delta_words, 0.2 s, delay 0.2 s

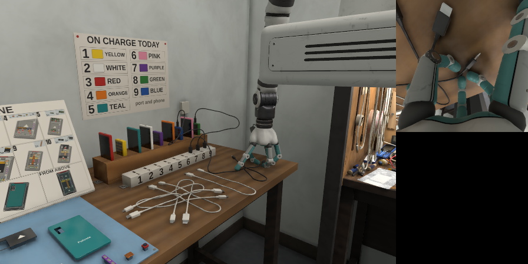R 238 355 940, 0 100 0, 74 0 -68, 20, tips 0 -18 132, 113 -37 129, 10 14 132, -10 14 132, -112 -36 130. Base. Camera 354, 0 23 97, 100 1 0

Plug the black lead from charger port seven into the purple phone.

R right 1 down 1 tipaway 0 close 9t500505500i500501500m497496500r503496500l498499498 B500500500
